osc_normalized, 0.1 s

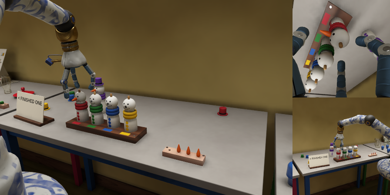R 674 80 159, 12 -6 -99, 92 -38 13, 84, tips 0 -72 147, 34 19 147, -34 20 147. Base. Camera -160 -270 392, 94 10 -31, 10 -99 -4

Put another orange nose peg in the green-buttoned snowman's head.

[-0.072, -0.117, 0.040, 0.007, 0.006, 0.007, 0.20, 0.000, 0.030, 0.002, -0.016, -0.008, 0.000, 0.016, -0.008, 0.000, 0.000, 0.000, 0.000]
